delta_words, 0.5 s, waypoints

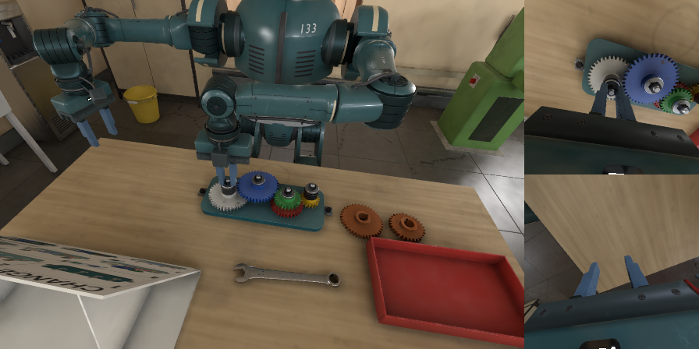R -387 382 525, 0 100 1, -40 1 -92, 46. L -69 427 424, 0 100 0, 99 0 -12, 16. Base. Camera 502, 2 69 72, 100 -3 0

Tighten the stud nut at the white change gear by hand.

R right 0 L right 0 cw 12 close 7 B500500500
